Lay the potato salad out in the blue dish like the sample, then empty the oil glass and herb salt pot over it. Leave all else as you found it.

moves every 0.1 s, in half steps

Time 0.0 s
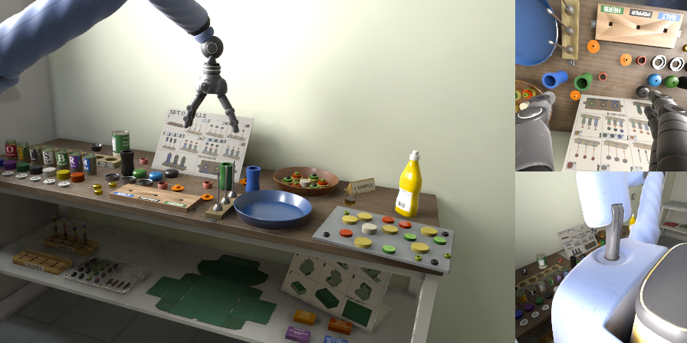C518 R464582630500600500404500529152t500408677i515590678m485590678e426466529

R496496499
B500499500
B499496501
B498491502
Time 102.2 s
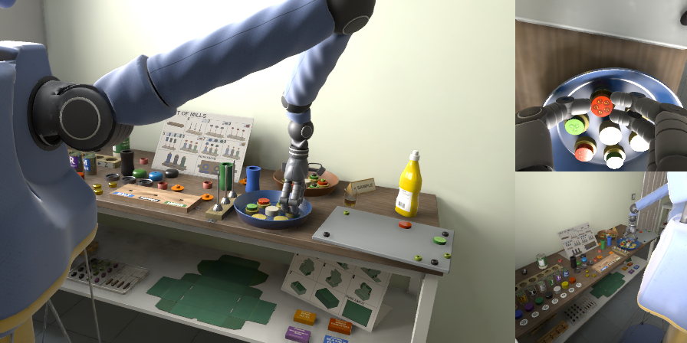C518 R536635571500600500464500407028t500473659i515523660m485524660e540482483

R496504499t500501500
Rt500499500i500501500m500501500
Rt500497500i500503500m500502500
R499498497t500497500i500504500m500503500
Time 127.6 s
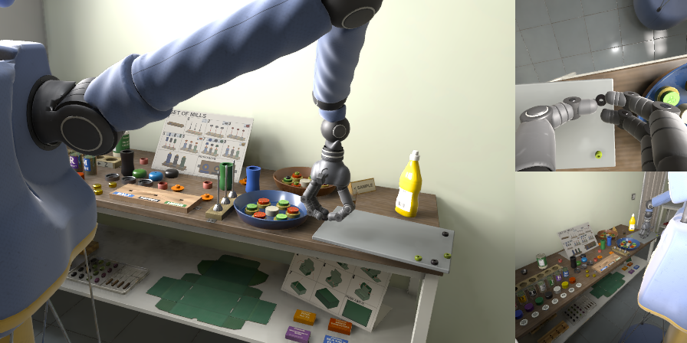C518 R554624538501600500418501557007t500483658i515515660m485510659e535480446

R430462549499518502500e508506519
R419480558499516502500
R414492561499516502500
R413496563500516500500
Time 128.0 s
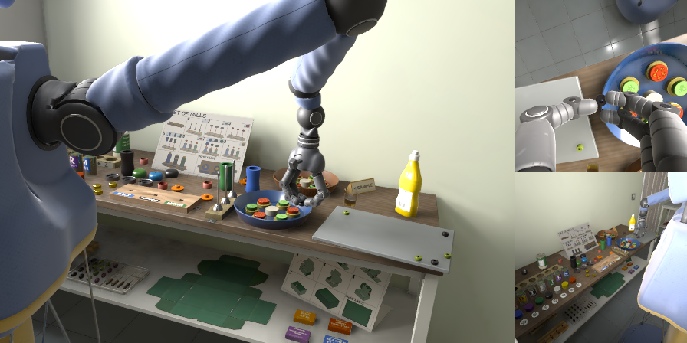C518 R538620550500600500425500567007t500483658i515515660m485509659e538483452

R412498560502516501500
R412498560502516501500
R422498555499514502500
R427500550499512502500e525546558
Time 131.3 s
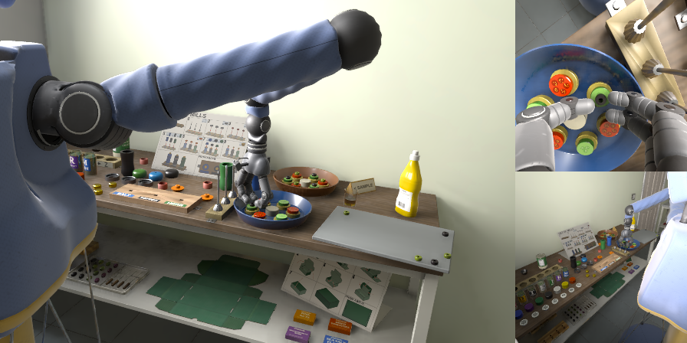C518 R504633576500600500442500582018t500479659i515519660m485518660e548500488

R499470497
R501452496500496500500
R507440492500490500500t500499500i500501500m500502500
R524452483500486500500e489466461
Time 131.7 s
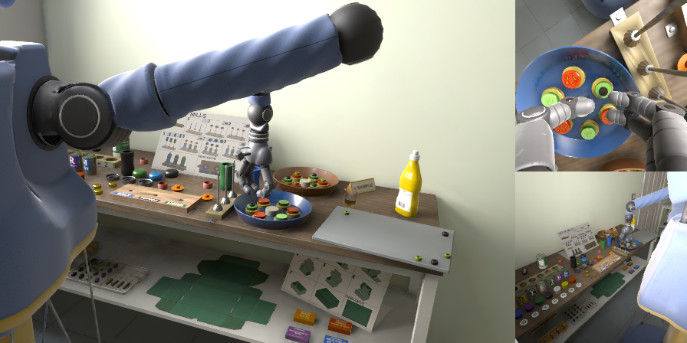C518 R506623575500600501438500579019t500478658i515520660m485520660e547497483

R541472471500484500500e477444459
R551482464500484500500e467424460
R567488454500482500500e464426455
R582490446500480500500e472448443
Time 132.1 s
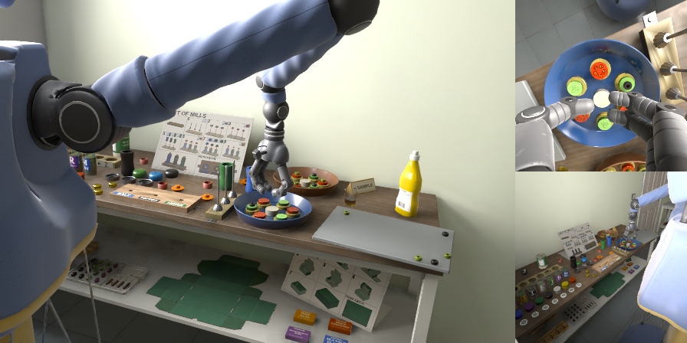C518 R519620566500600500429499570020t500478658i515520661m485521660e541483474

R588494440500480500500e480472437
R591496439500480500500e483480442
R591496439499478497500e482476452
R590496442499478497500e480476462
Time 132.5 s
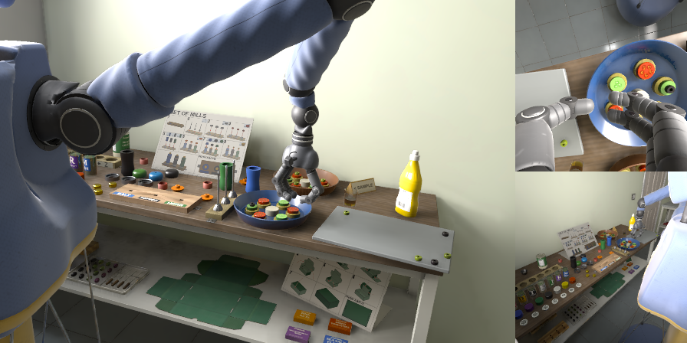C518 R538620554499600500419499558020t500478658i515520661m485521660e536476461

R588496442499480497500e481478467
R588496440501480498500e482480469
R590496441501480498500
R590498441501480498500
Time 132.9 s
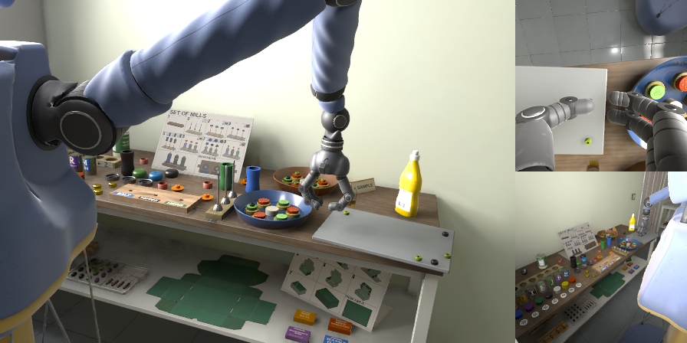C518 R558620541499600500411499545020t500478658i515520661m485521660e531471454

R590498441499478497500
R588496440499478497500
R588496440499480497500
R588496440501480498500
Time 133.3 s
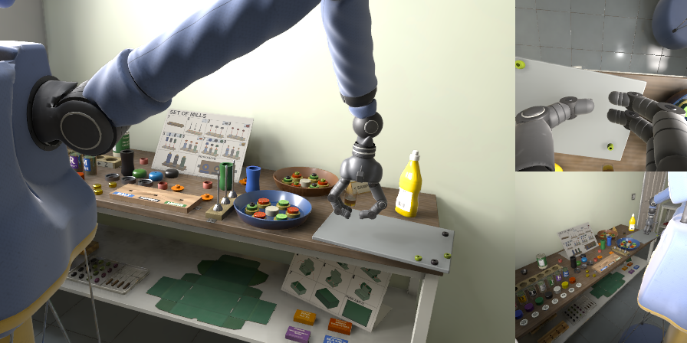C518 R577620529499600500405499531020t500478658i515520661m485521660e529469451

R591496439501480498500
R590496441501478498500e504502514
R590498441499478497500
R588500442499478497500
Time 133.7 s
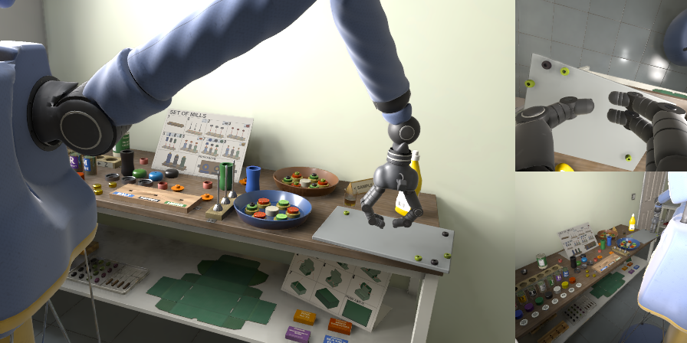C518 R597620516499600500401499515020t500478658i515520661m485521660e529468453

R583508444501480498500
R575516448501480498500
R554524463501482498500
R531528476501486498500
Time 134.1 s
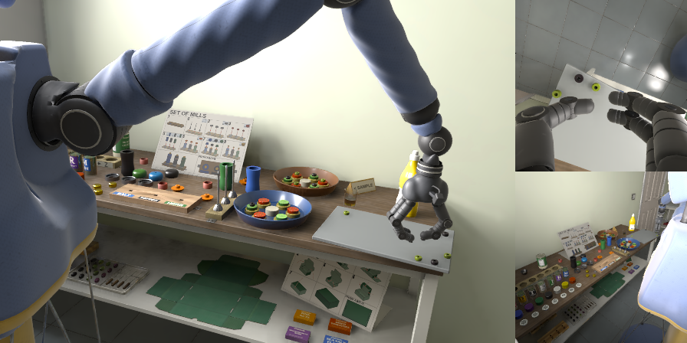C518 R611625507499600500400499501020t500478658i515520661m485521660e532472455

R512522489501492498500
R504508495
hold
hold
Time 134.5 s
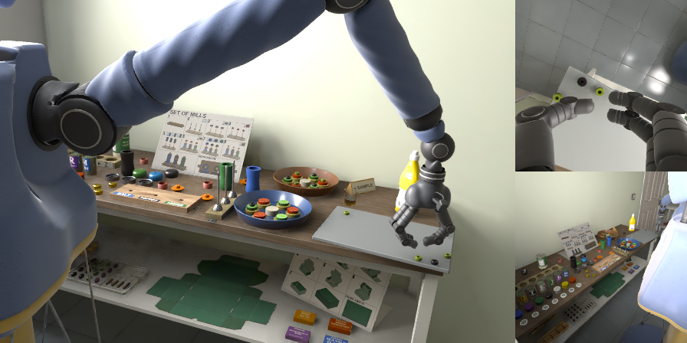C518 R612627506500600500400500499020t500478658i515520661m485521660e533474456

R501516496499498497500
R504534495
R504544495
R503536497
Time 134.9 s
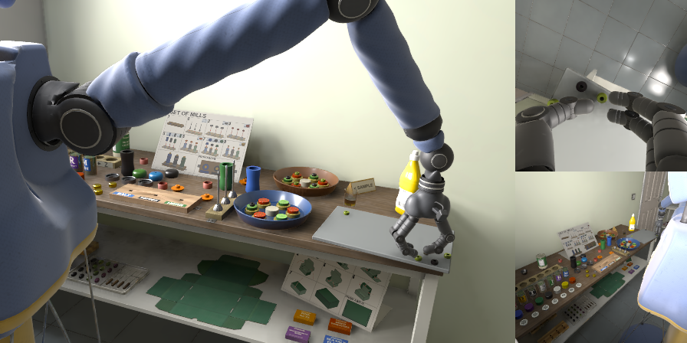C518 R613635505500600499400500498020t500478658i515520661m485521660e536477457

R499520497
R496506499t500505500i500495499m500496500
R498500499t500506500m500495500
Ri500495500m500495500
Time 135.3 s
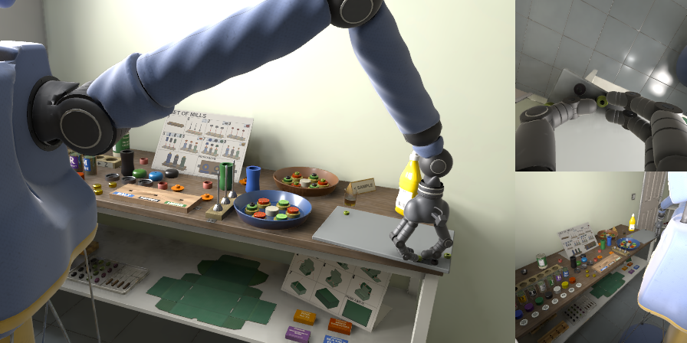C518 R613637505500600499400500498012t500482658i515516660m485517660e537480457

Rt500503500i500495500m500495500
Rt500499500i500500501m500495500
Rt500498500i500501500m500495500
Rm500495500
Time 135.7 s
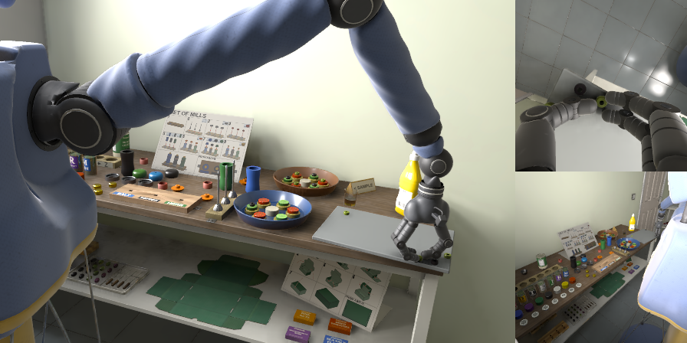C518 R613637505500600499400500498009t500482659i515516660m485511660e537480457

Rm500495500
Rt500502499i500498499m500500499
R498494499m500501499
R496482499i500497499
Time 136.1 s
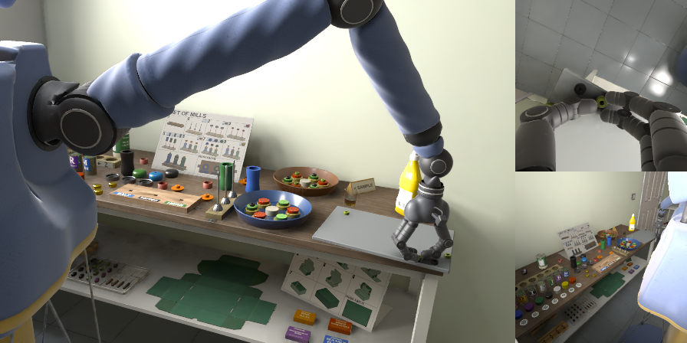C518 R613637506500600499400500498007t500483658i515515660m485510659e537480457

R496466499t500502500
R498446499
R491434501500502500500
R466434514m500499500
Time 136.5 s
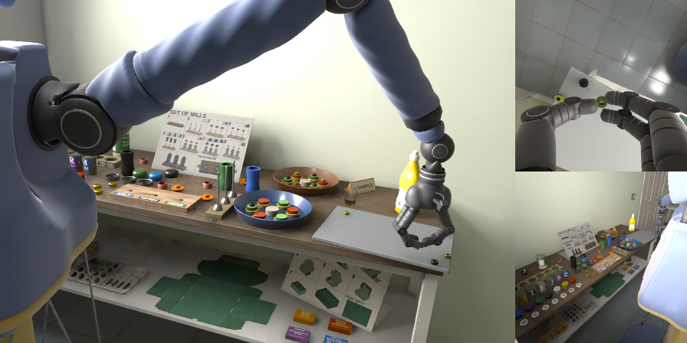C518 R612626506501600499400501499007t500483658i515515660m485510659e533474456

R436446530502504501500
R413466542500504500500
R403482547500504500500
R398494549
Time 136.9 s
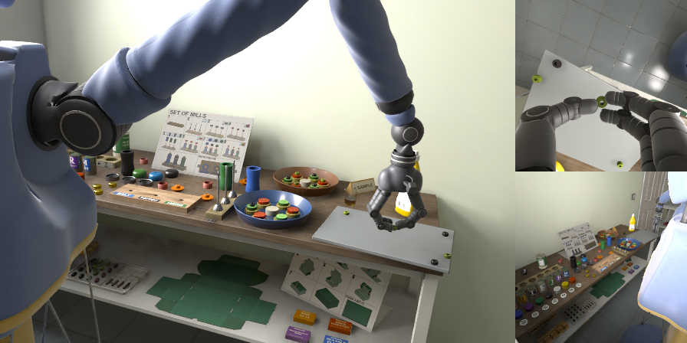C518 R594620515502600500400502501006t500483658i515515660m485509659e528466453

R398496549501504503500
R398498549e498496506
R398498549499504502500
R399498548
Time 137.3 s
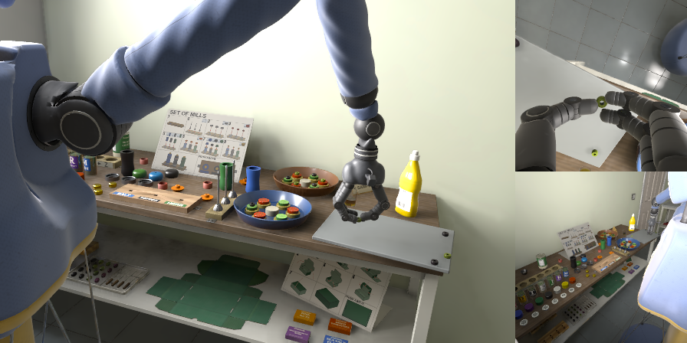C518 R573620526501600499400501504006t500483658i515515660m485509659e525463453

R401496548501504503500
R398496549
R398498549501504503500
R398498549
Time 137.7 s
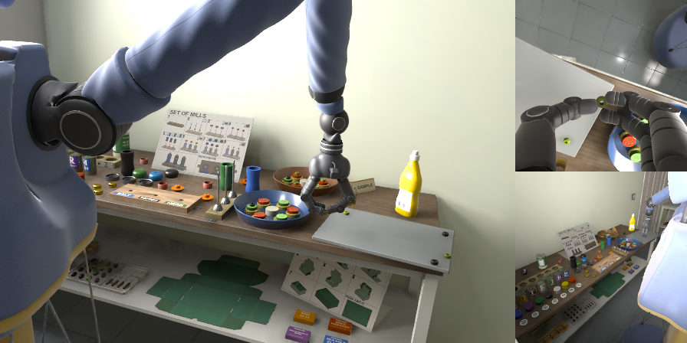C518 R552620537501600500400501507006t500483658i515515660m485509659e526463454

R401498548499502502500e515512526
R401496548500504500500e515512532
R400496550e519516533
R398498549501504503500e522522536
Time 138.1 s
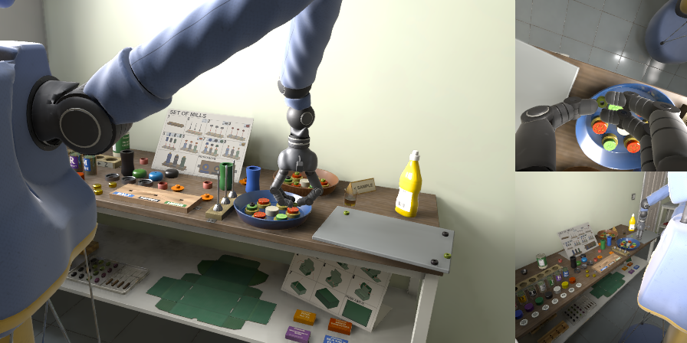C518 R531620548502600500400502509006t500483658i515515660m485509659e528465460

R401500548e522524543
R406500546501502503500e520524548
R413504542502502501500
R431508531500504500500
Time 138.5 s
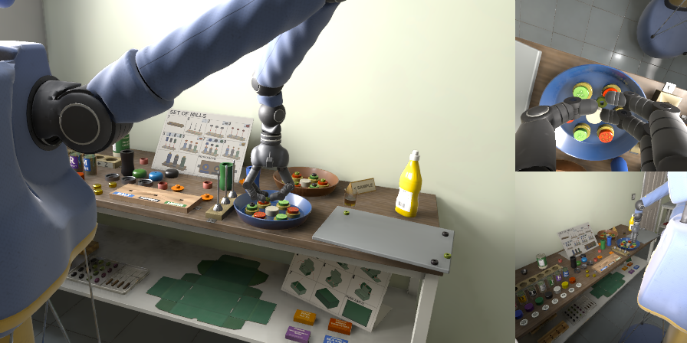C518 R512621557501600500401501511006t500484658i515515660m485509659e532469471

R453512521
R474508510
R488502505501500503500
R496498501
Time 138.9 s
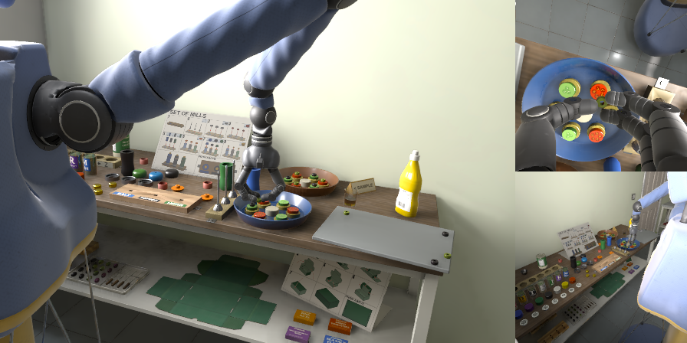C518 R508623560501600500401501512006t500484658i515515660m485509659e534471477

hold
hold
R501514498
R503530499
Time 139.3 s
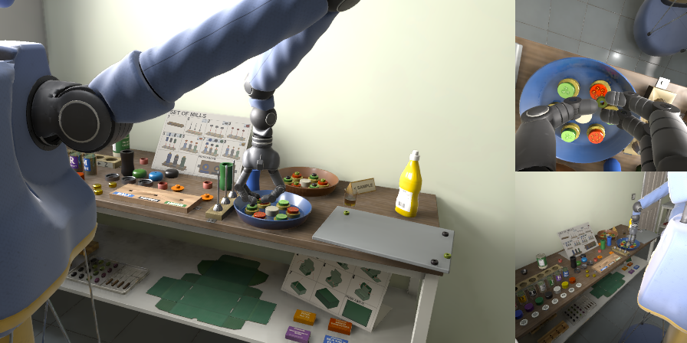C518 R508625560500600500401500512006t500484658i515515660m485509659e535472477

R504538499
R504534501502500501500
R500524500
R498512499
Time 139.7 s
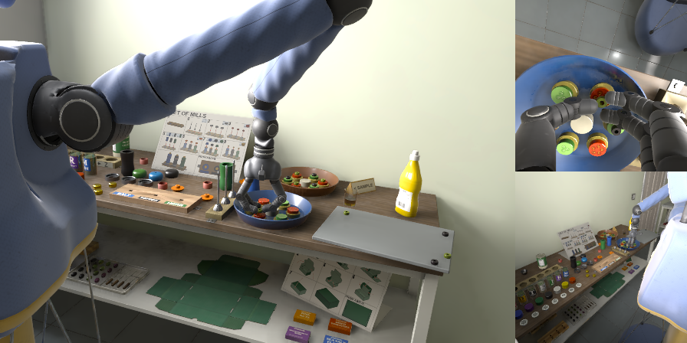C518 R509632560500600500401500512006t500484658i515515660m485509659e538478479

R496504499t500501500i500499500
R496502499t500499500i500501500m500501500
Rt500497500i500502500m500503500
Rt500496500i500504500m500504500
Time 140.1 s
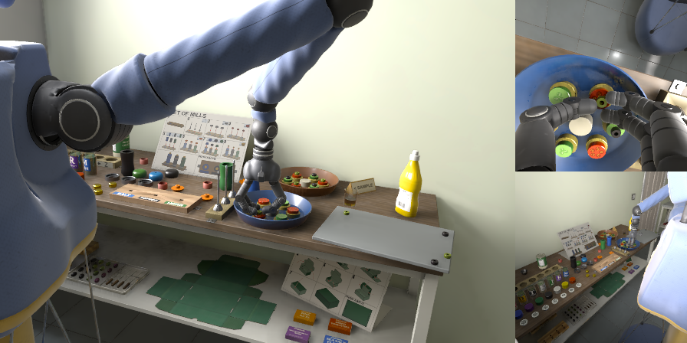C518 R509633560500600501401500512010t500482659i515516660m485511659e539479479

Rt500496500i500505500m500505500
Rt500498500i500502500m500507501
Rm500506501
R499494497
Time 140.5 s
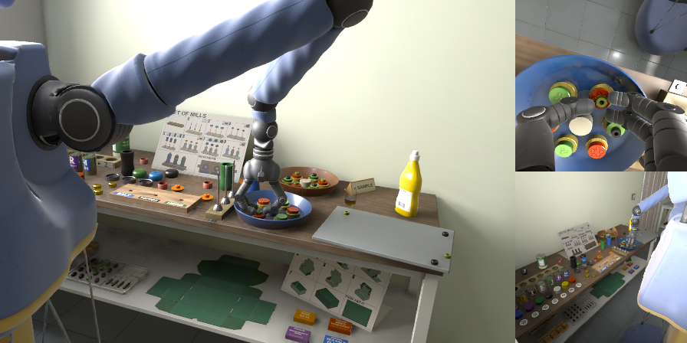C518 R509633560500600501401500512017t500479659i515519660m485518660e539479479

R499484497
R498470499m500501500e488478492
R501450498
R511440493t500499500i500501500m500502500
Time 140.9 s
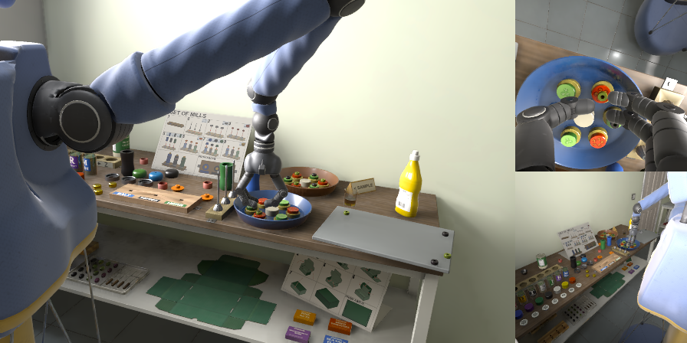C518 R509626560500600501401500512018t500479659i515519660m485519660e536474477

R539450477
R571468462
R589482451e480480443
R594490448
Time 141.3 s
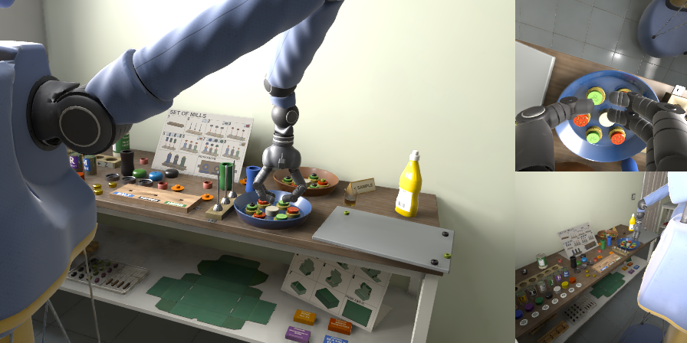C518 R525620552499600501401499512020t500478658i515520660m485521660e531468465

R595494451
R594498450
R596498449
R594496448499500497500e490490480
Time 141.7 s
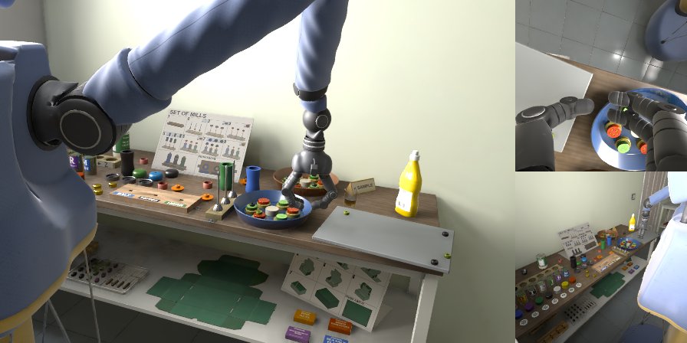C518 R545620541499600501401499512020t500478659i515520660m485521660e528466456

R594496448e491492489
R594496450
R596496449
R594496448
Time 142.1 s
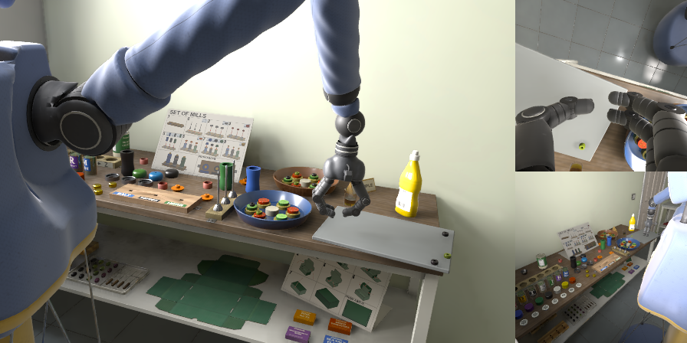C518 R566620530499600500401499512020t500478659i515520660m485521660e526464452

R594496448
R594496450
R594496450
R596498449
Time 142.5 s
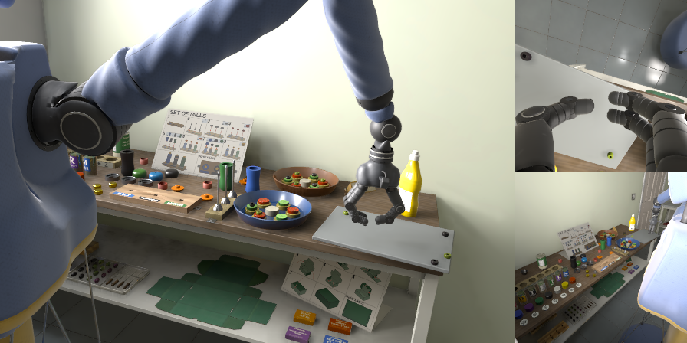C518 R586620520499600500401499512020t500478659i515520660m485521660e527465451

R596498449
R594496448
R594498450e522524522
R592502449
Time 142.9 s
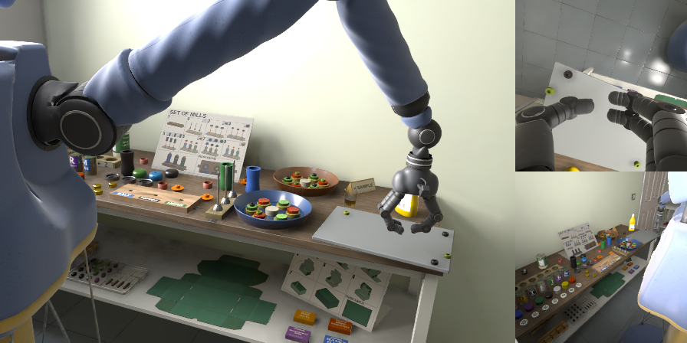C518 R607620509499600500401499512020t500478659i515520660m485521660e530469453

R587508452
R577516457
R553526471
R531528481
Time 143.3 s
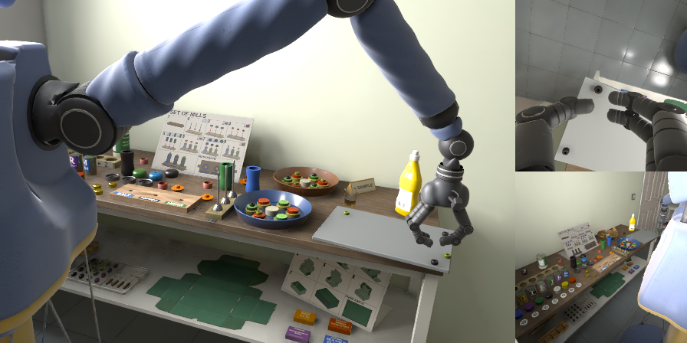C518 R621625501499600500401499512020t500478659i515520660m485521660e534475456

R513520492
R503506497
hold
hold
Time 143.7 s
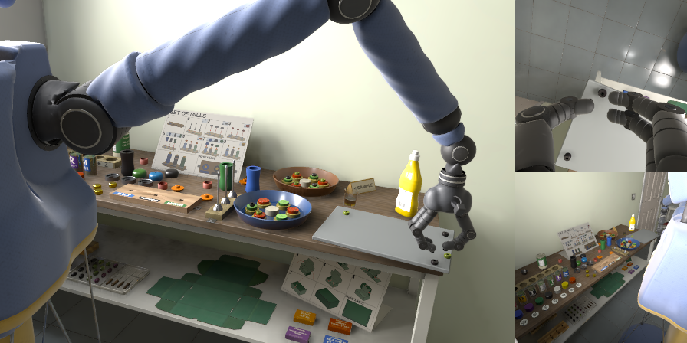C518 R622627501500600500401500512020t500478659i515520660m485521660e536478457

R499516497
R499536497
R498544499
R500536500
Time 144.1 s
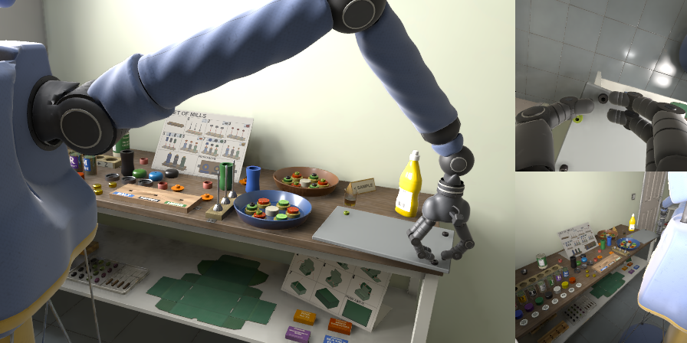C518 R623635501500600500401500512020t500478659i515520660m485521660e538482457

R498520499
R497508497t500505500i500495500m500496500
Rt500506500m500495500
R498498499i500495500m500495500
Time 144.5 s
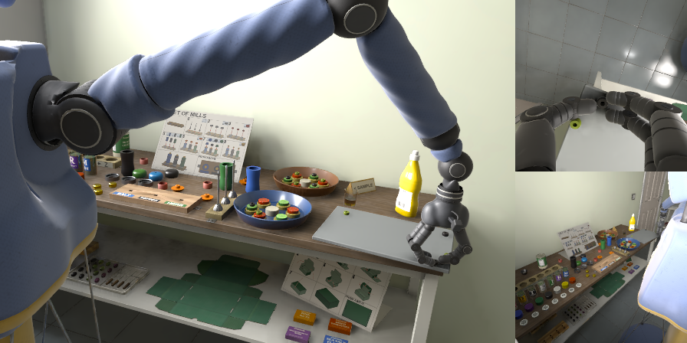C518 R623637501500600500401500512012t500483659i515516660m485517660e539484457

Rt500504500i500494500m500495500
Rm500495500
Rt500498500i500500499m500495500
Ri500501499m500495500
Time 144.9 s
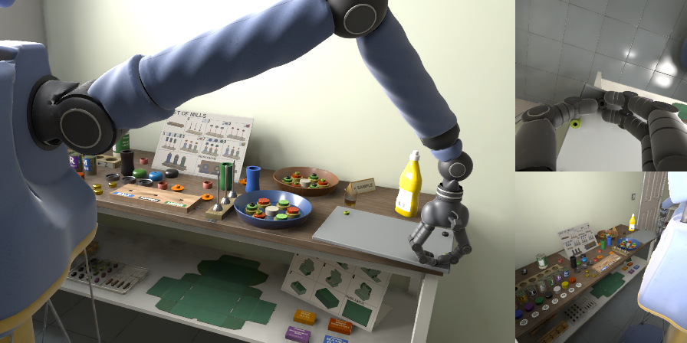C518 R623637501500600500401500512007t500483659i515514660m485511660e539484457

Rm500495500
Rt500502499i500498499m500500499
R498494499
R498482499i500497500
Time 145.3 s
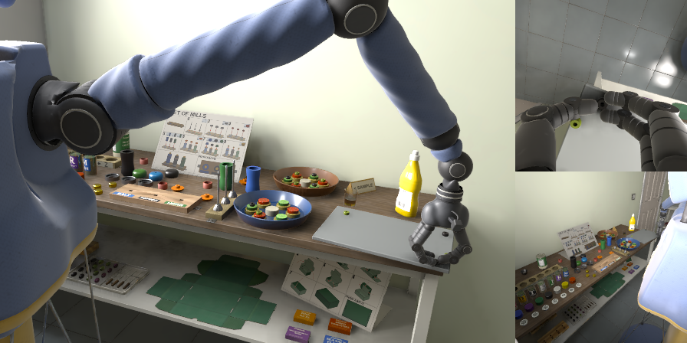C518 R623637501500600500401500512006t500484658i515514660m485510659e539484457

R497468497i500498500
R497448497
R493436502
R470434516
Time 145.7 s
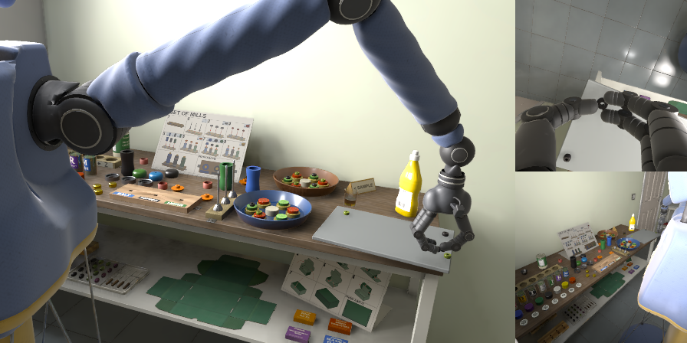C518 R622626501500600500401500512006t500484658i515513660m485510659e536478456

R442446530
R421464544i500498499
R410480551500502500500m500499500
R408492553
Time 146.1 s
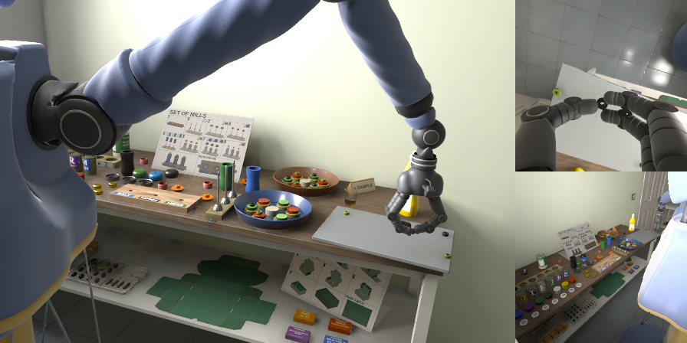C518 R605620511501600500401501513005t500484658i515513660m485510659e530469454

R406496552
R405496554
R405498554
R404498551
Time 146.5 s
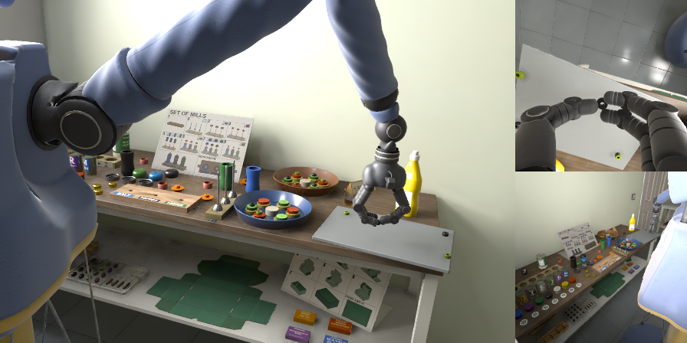C518 R586620523501600500401501513005t500484658i515513660m485510659e528466452

R406498552e502498513
R406496552e503500518
R405496554e507506517
R405496554
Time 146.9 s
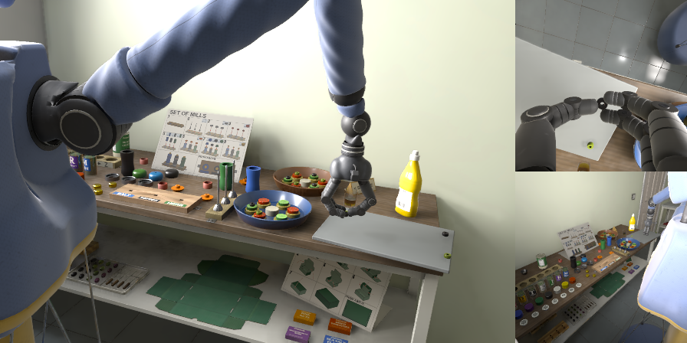C518 R566620534501600500401501513005t500484658i515513660m485510659e527465455

R406496552
R406498552
R405498554
R403498553
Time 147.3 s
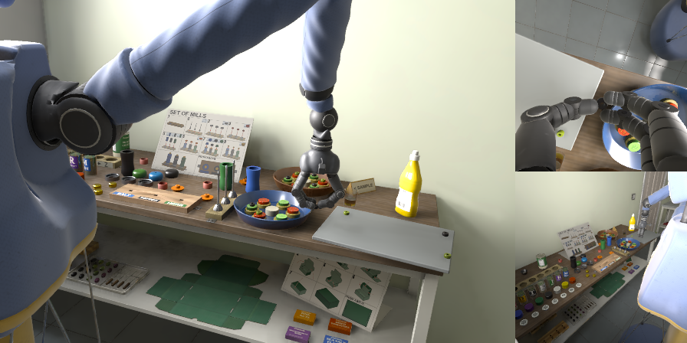C518 R546620546501600500401501513005t500484658i515513660m485510659e529467458

R406498552e517518539
R411500547
R421504544
R439508535
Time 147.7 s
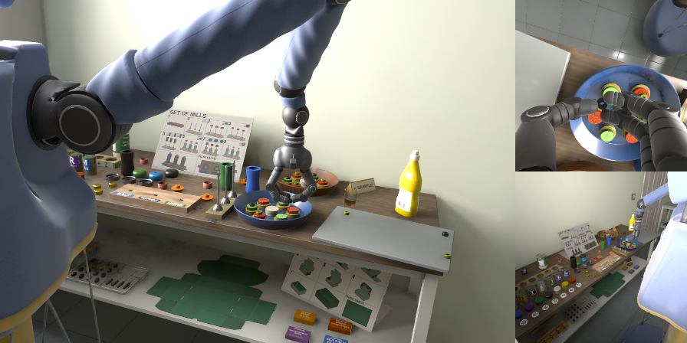C518 R529621556501600500401501513005t500484658i515513660m485510659e532469466

R455512521
R475508511
R488502505
hold
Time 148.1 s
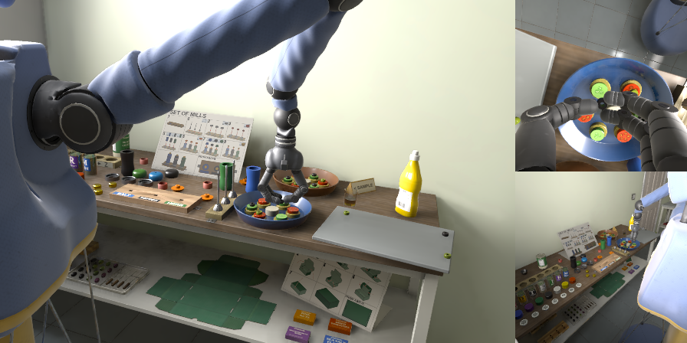C518 R525623559501600500401501513005t500484658i515513660m485510659e535472470

hold
hold
R501514496500498500500
R502530492
R502538492499498502500
